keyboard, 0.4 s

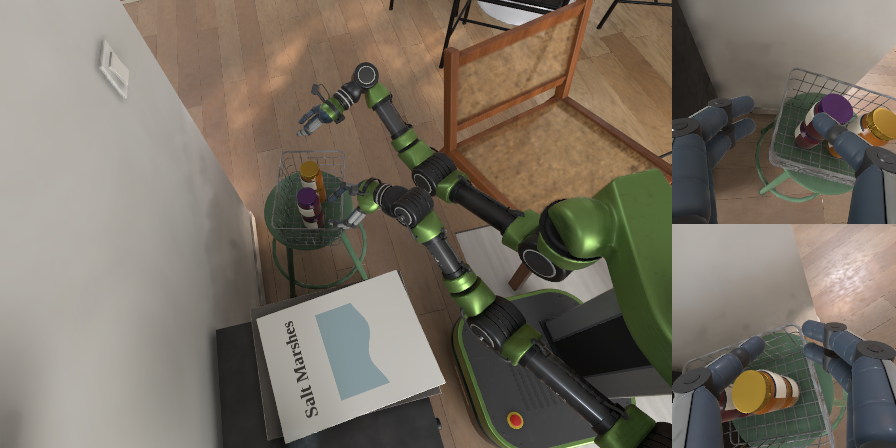R -175 893 788, -80 59 -2, 19 28 94, 34, tips 0 -26 145, 12 24 147, -12 25 147. L -77 894 492, -83 55 -3, -11 -12 99, 52, tips 0 35 145, 12 -34 146, -12 -34 147. Camera 1623, -7 89 45, 100 8 0

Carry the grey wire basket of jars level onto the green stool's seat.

R> d9 r4 s1 x1 L> d9 r5 s1
